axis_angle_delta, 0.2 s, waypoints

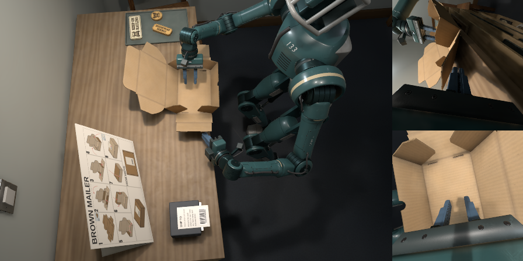R 486 -10 914, 2 43 -90, 100 -8 -1, 32. L 445 264 914, 40 -84 -38, 6 43 -90, 3. Base. Camera 519 760 2083, -3 -41 -91, -100 8 0

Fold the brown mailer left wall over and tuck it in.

right position: 0.1 -1.4 3.8; rotation: 0.99 -0.07 -0.10 7.4; gripper: 3.8
left position: -0.2 0.2 -0.2; rotation: 0.96 -0.07 -0.28 0.8; gripper: 0.6
base: 0.0 0.0 0.0
